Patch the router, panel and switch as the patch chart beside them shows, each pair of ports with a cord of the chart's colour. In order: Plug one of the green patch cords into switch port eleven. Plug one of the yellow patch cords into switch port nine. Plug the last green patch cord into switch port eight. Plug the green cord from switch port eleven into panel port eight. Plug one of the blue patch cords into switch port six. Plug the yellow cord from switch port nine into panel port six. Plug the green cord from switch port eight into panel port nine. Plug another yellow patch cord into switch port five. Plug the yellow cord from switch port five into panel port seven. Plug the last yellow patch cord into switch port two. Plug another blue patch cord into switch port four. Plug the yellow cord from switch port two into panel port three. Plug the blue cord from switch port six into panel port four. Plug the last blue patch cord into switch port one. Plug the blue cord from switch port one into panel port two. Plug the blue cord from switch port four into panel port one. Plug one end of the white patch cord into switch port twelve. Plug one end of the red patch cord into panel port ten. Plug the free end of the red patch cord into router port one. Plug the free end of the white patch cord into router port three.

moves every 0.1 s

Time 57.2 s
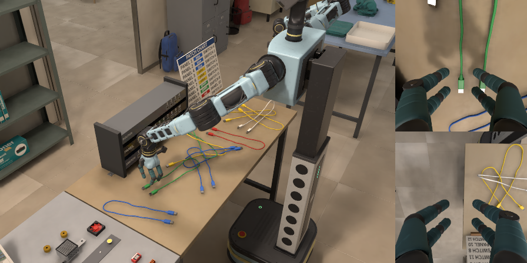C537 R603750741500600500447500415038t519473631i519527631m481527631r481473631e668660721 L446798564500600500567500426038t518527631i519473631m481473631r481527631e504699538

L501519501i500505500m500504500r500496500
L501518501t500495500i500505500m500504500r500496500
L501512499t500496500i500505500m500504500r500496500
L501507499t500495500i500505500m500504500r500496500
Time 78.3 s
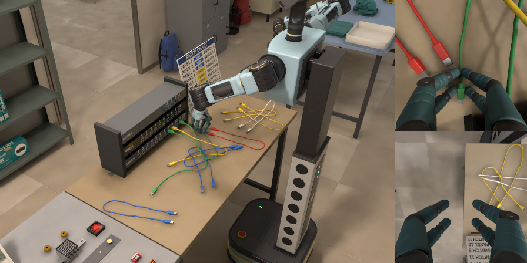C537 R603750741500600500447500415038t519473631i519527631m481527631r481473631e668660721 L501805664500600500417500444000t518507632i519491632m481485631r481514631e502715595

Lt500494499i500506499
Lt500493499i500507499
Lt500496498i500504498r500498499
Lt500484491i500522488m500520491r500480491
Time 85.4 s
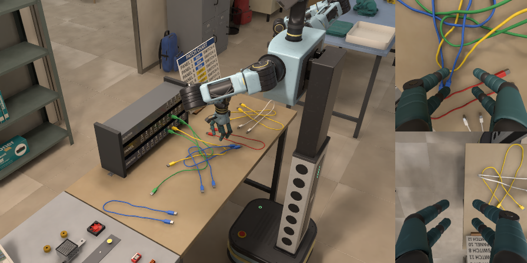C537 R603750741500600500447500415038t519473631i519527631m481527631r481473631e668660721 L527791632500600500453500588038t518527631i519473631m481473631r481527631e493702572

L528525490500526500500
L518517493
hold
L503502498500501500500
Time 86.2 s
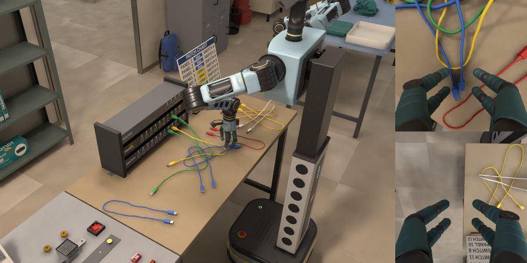C537 R603750741500600500447500415038t519473631i519527631m481527631r481473631e668660721 L534798630497600499475500597037t518527631i519474631m481473631r481527631e495706577

L506498504496501516500i500505500m500504500r500496500
L503499503t500495500i500505500m500504500r500496500
L500505500m500504500r500496500
L498512498t500499500i500501500m500501500r500499500
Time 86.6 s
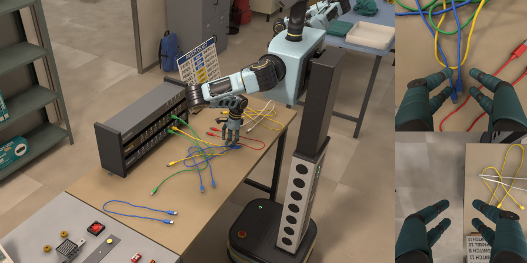C537 R603750742500600499447499415038t519473631i519527631m481527631r481473631e668660721 L535798631484599496476500597024t518520631i519480631m481478631r481522631e497709584

L498515497t500493498i500512496m500512497r500488497
L499515498t500499500i500501500m500502500r500498500
L499511499t500492498i500511497m500511497r500489497
L500507499t500502501i500496501m500497501r500503501
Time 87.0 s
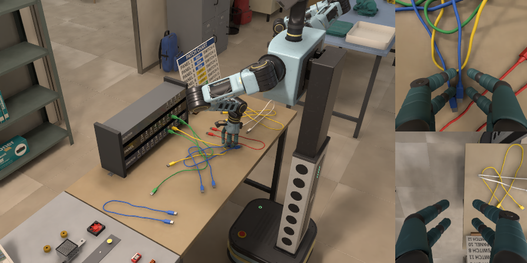C537 R603750741500600500447500415038t519473631i519527631m481527631r481473631e668660721 L535803631484599495476501597016t518517630i519485630m481484630r481516630e498711585

L500503499i500496501
Lm500495502r500505502
hold
Lt500501500
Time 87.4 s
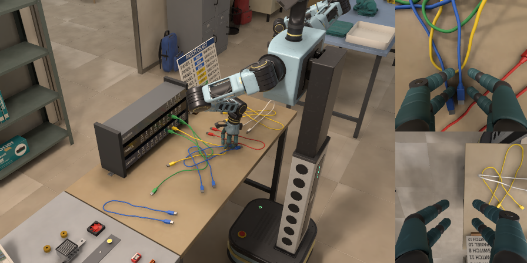C537 R603750741500600500447500415038t519473631i519527631m481527631r481473631e668660721 L535804631484599496476500597020t518518631i519482631m481482631r481518631e498712585

hold
Lt500495500i500504500m500504500r500495500
Lt500496500
Lt500496500m500505500r500495500
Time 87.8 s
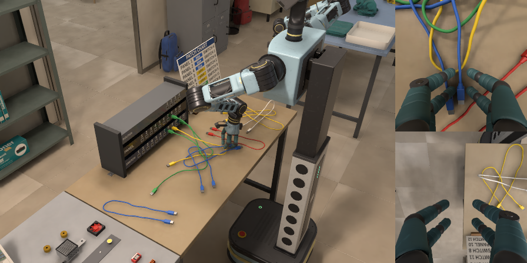C537 R603750741500600500447500415038t519473631i519527631m481527631r481473631e668660721 L535804631484599496476500597016t518516631i519484631m481484631r481516631e498712585

Lt500495500i500504500m500505500r500495500
Li500504500m500504500r500495500
Lt500496500m500499500r500499500
Lt500495500i500504500m500500499
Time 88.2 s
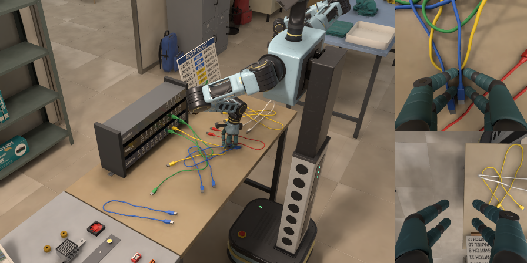C537 R603750741500600500447500415038t519473631i519527631m481527631r481473631e668660721 L535804631484599496476500597007t518511631i519488631m481486631r481513632e498712585

Li500504500m500500499r500500499
Lt500495500
Lt500495500i500504500
Lt500495500i500504500m500499500
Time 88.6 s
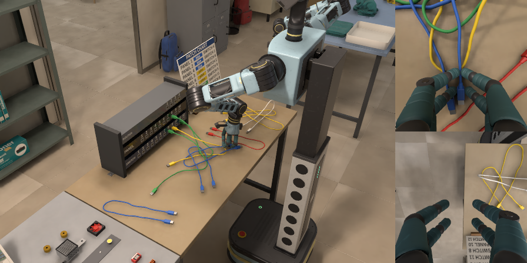C537 R603750741500600500447500415038t519473631i519527631m481527631r481473631e668660721 L535804631484599496476500597000t518506631i519490631m481485631r481514631e498712585

Lt500494500i500505500
Li500506499
Li500507499
Lt500495498i500505498m500501500r500499500
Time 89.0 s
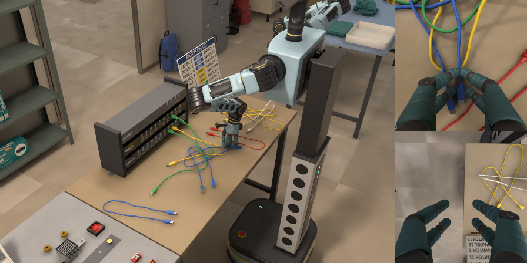C537 R603750741500600500447500415038t519473631i519527631m481527631r481473631e668660721 L535804631484599496476500597000t518505633i519490633m481484631r481514631e498712585

Lt500483491i500523488m500520492r500481491
Lt500472481i500538473m500535479r500465478
Lt500466473i500546459m500543467r500457466
hold
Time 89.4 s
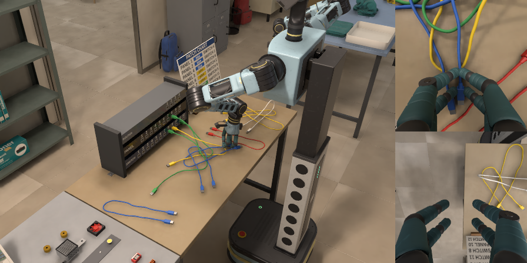C537 R603750741500600500447500415038t519473631i519527631m481527631r481473631e668660721 L535804631484599496476500597000t518502632i519491632m481487630r481511630e498712585

Lt500468475i500545460r500459467
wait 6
L500499499501500499500
L501495499502500495500
L503490499503500490500
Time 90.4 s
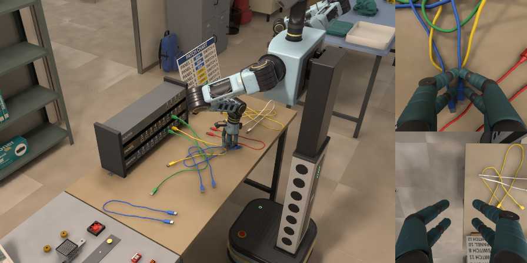C537 R603750742500600500447500415038t519473631i519527631m481527631r481473631e668660721 L535803631487599497476500597000t518502631i519491632m481487630r481510630e497711584

L506488500503500488500
L508490501503500488500
L507494501502500491500
hold
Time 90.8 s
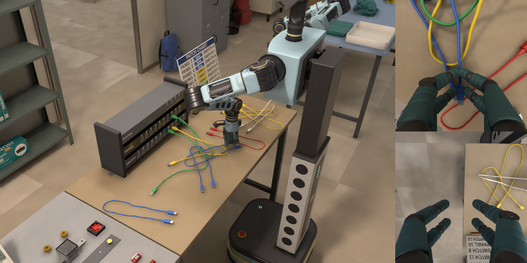C537 R603750741500600500447500415038t519473631i519527631m481527631r481473631e668660721 L537800631499600500476500597000t518502631i519491632m481487630r481510630e496708579

hold
hold
hold
L490491496500496500500
L479482493500488500500
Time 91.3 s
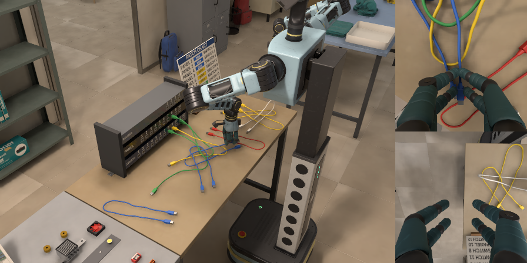C537 R603750741500600500447500415038t519473631i519527631m481527631r481473631e668660721 L537799631500600500475500597000t518502631i519491632m481487630r481510630e495708578

L465473490500471500500
L457470488500455500500
L452470487500443501500
L450472486500438501500e501483461
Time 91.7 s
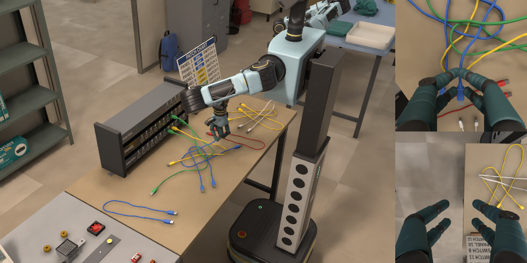C537 R603750741500600499447500415038t519473631i519527631m481527631r481473631e668660721 L521789627500600500429500570000t518502631i519491632m481487630r481510630e494701565

L449475486500436501500e503484465
L448477486500436500500e504484469
L448478486500436500500
L448479486500437500500
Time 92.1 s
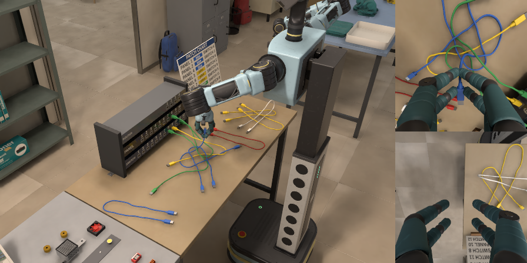C537 R603750741500600500447500415038t519473631i519527631m481527631r481473631e668660721 L503780623500600500400500500000t518502631i519491632m481487630r481510630e495696554

L447480486500437501500
L446484486500437500500
L445496490500441500500
L444511496500448500500
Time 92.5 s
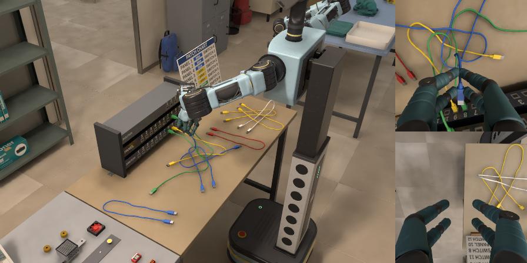C537 R603750741500600500447500415038t519473631i519527631m481527631r481473631e668660721 L484776619501600500426501433000t518502631i519491632m481487630r481510630e497694548

L446528505500465501500
L450540512500482501500e492517536
L460540514
L472534511
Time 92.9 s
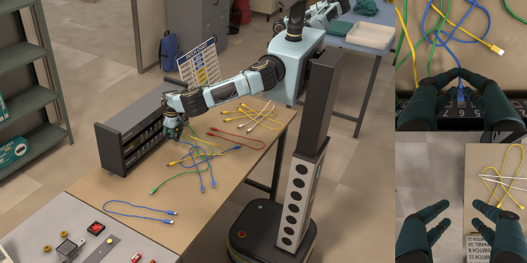C537 R603750741500600500447500415038t519473631i519527631m481527631r481473631e668660721 L467789623501600500445501417000t518502631i519492632m481487630r481510630e494699558

L486520506
L495510502500501502500
hold
hold
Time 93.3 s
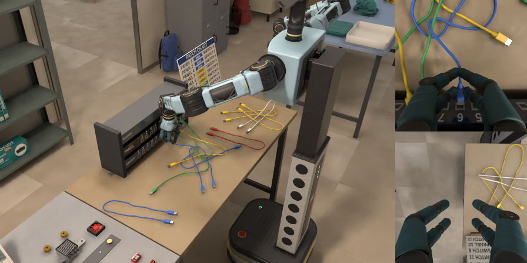C537 R603750741500600500447500415038t519473631i519527631m481527631r481473631e668659721 L464793624500600500444500417000t518502631i519492632m481487630r481510630e494701562

hold
hold
hold
hold
L502499500
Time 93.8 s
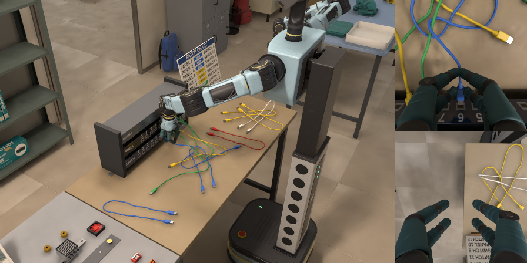C537 R603750741500600500447500415038t519473631i519527631m481527631r481473631e668660721 L464793624500600500444500417000t518502631i519492632m481487630r481510630e494701563

hold
hold
L500500499
hold
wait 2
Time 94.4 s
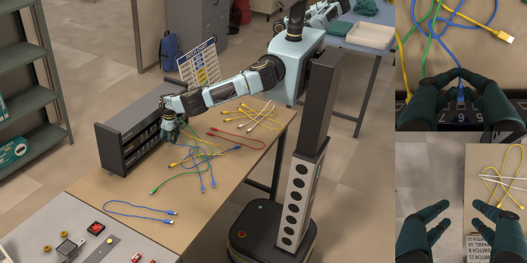C537 R603750741500600500447500415038t519473631i519527631m481527631r481473631e668660721 L465793624500600500444500417000t518502631i519491632m481487630r481510630e494701563

L500500499
L499501500
L498501501
L497501502
L495500502
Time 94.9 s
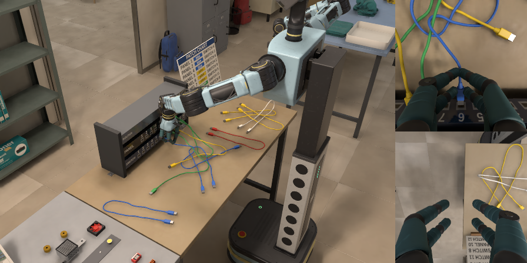C537 R603750741500600500447500415038t519473631i519527631m481527631r481473631e668660721 L464793625500600500444500417000t518502631i519491632m481487630r481510630e494702564

L494500503
L492498504
L491498506
L490497507
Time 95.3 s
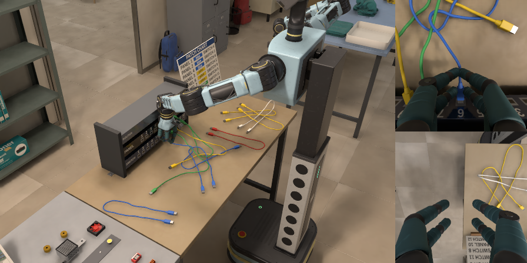C537 R603750741500600500447500415038t519473631i519527631m481527631r481473631e668660721 L461793626500600500444500417000t518502631i519491632m481487630r481510630e494702566

L489497508
L490498506
L492500504
L496500501
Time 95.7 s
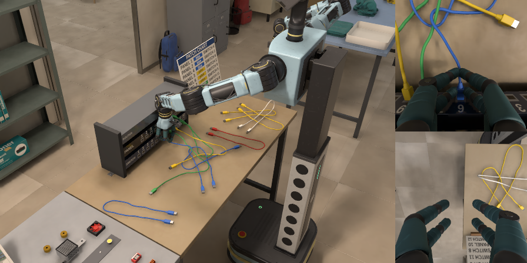C537 R603750741500600500447500415038t519473631i519527631m481527631r481473631e668660721 L460793627501600500444500417000t518501631i519492632m481487630r481510630e494703569

L499499500t500469476
L499499500
L499499500
hold
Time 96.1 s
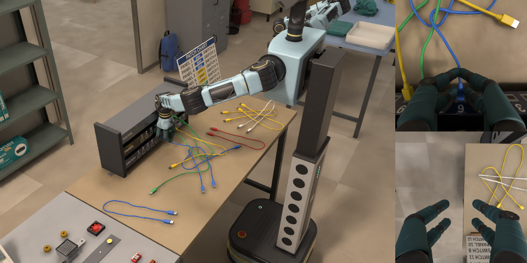C537 R603750741500600500447500415038t519473631i519527631m481527631r481473631e668660721 L460793627500600500444500417000t518501631i519492632m481487630r481510630e494703568

hold
L500499500t500470477i500544461m500541468r500460468
L501498499t500481486i500533475m500531480r500470480
L505488495t500505497i500506493m500507495r500494495
L511477490t500523500i500484499m500488500r500514501
L523467480500496500500t500524501i500479500m500485501r500517501
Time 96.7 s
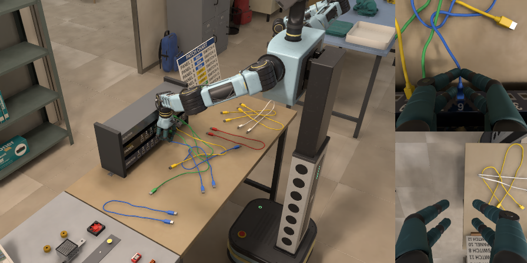C537 R602750742500600499447500415038t519473631i519527631m481527631r481473631e668660721 L461790626500600500444500417000t518508629i519492629m481487629r481511629e494701565

L533466470500489500500t500521502i500479502m500484502r500519503
L536481467500472500500t500509500i500489501m500491501r500510501e508485459
L533500468500455499500e510493467
L525517469500443499500e510500475
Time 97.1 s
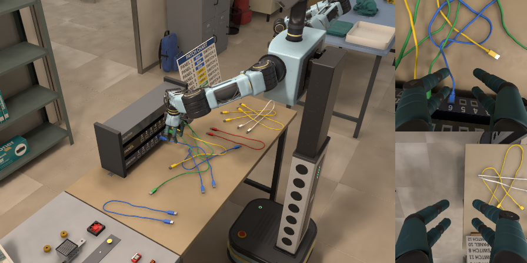C537 R603750741500600500447500415038t519473631i519527631m481527631r481473631e668660721 L470782617499600500461500408038t518527631i519473631m481473631r481527631e496696550

L516525469500438499500
L508528467500438499500
L502528465500441500500
L499527467500457500500
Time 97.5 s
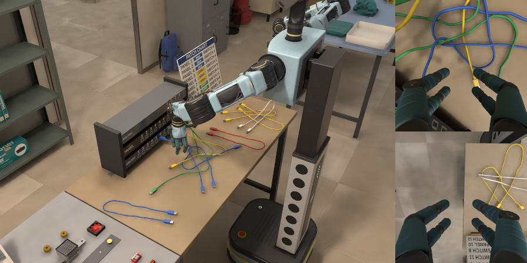C537 R603750741500600500447500415038t519473631i519527631m481527631r481473631e668660721 L476792605500600500540500408038t518527631i519473631m481472631r481527631e500698543

L498523472500475500500
L499515482500490500500
L500507491
hold
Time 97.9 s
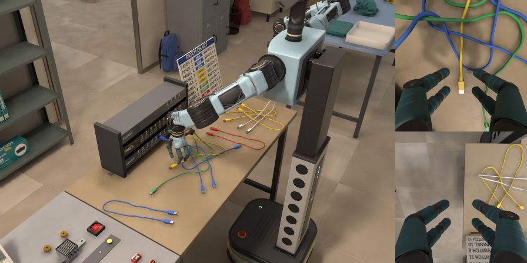C537 R603750741500600500447500415038t519473631i519527631m481527631r481473631e668660721 L475798598500600500559500420038t518527631i519473631m481472631r481527631e502699541

hold
hold
Lt500501500i500509500m500509500r500491500
hold
hold
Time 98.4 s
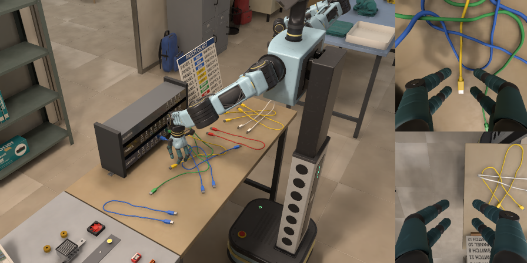C537 R603750741500600500447500415038t519473631i519527631m481527631r481473631e668660721 L475798598500600500559500420034t518528631i519478631m481478631r481522631e502699541

hold
Lm500502500
hold
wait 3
L500506499500498500500
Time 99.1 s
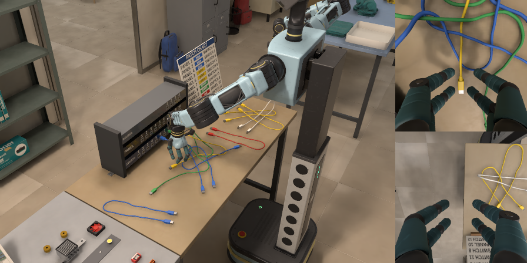C537 R603750741500600500447500415038t519473631i519527631m481527631r481473631e668660721 L475798598500600500559500420030t518528631i519482631m481482631r481519631e502699541

L499512499500497500500
L500516499
L500516499
L500514499
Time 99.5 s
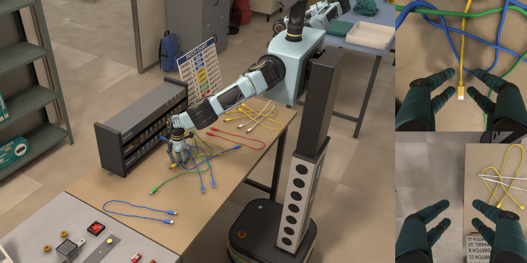C537 R603750741500600500447500415038t519473631i519527631m481527631r481473631e668660721 L475803598500600500561499421030t518528631i519482631m481482631r481519631e502701543

L501510499
L501505499
hold
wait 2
Lm500515496r500486497
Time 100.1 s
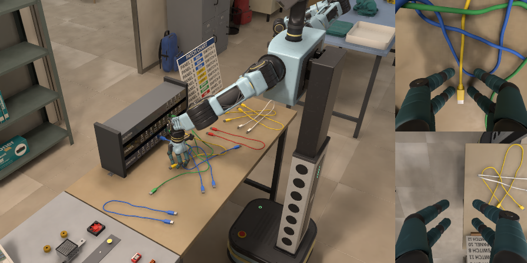C537 R603750741500600500447500415038t519473631i519527631m481527631r481473631e668660721 L475805598500600500561500421030t518528631i519482631m481482631r481519631e502703544

Lm500518493r500482493
Lm500517493r500483493
Lm500517492r500483492
Lr500483492
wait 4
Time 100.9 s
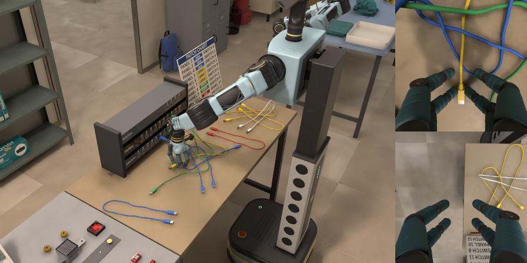C537 R603750741500600500447500415038t519473631i519527631m481527631r481473631e668660721 L475805598500600500561500421030t518528631i519482631m481488630r481513630e502703544

L500495500
L500490499
L500483499
L501481499
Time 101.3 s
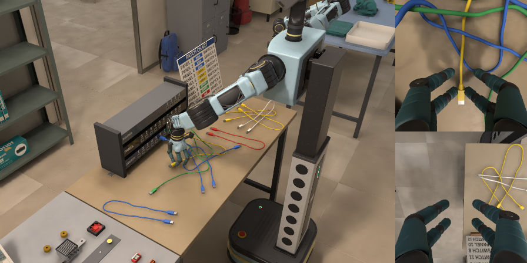C537 R603750741500600500447500415038t519473631i519527631m481527631r481473631e668660721 L474802598500600500561500421030t518528631i519482631m481488630r481513630e502702543

L501485500
hold
hold
hold
Lt500493500i500508500
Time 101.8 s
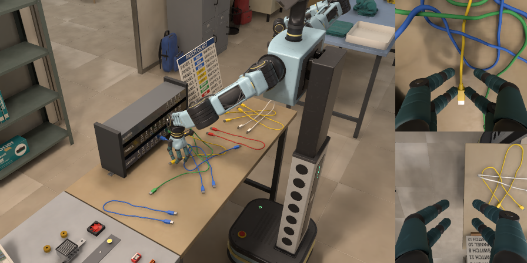C537 R603750741500600500447500415038t519473631i519527631m481527631r481473631e668660721 L475799598500600500561500421030t518528631i519482631m481488630r481513630e502700541

Lt500482500i500518493
Lt500479498
Lt500479496i500516492
Lt500483495i500510494
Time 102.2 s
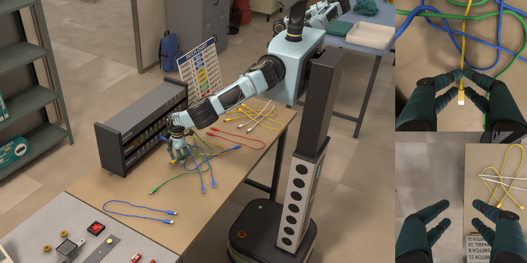C537 R603750741500600500447500415038t519473631i519527631m481527631r481473631e668660721 L475799598500600500561500421000t518511630i519496626m481488630r481513630e502700541

hold
hold
hold
hold
L501486504
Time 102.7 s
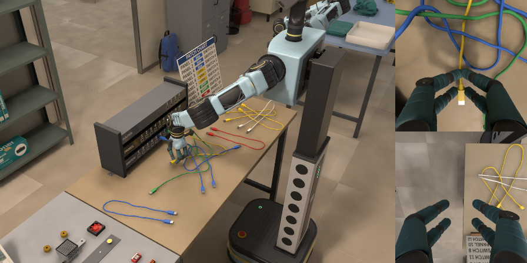C537 R603750741500600500447500415038t519473631i519527631m481527631r481473631e668660721 L475799598500600500561500421000t518506630i519495626m481488630r481513630e502700541

L502472510501504500500
L502463519501521500500e496486500
L503463524500541500500e493487506
L502466529500557500500e490490513
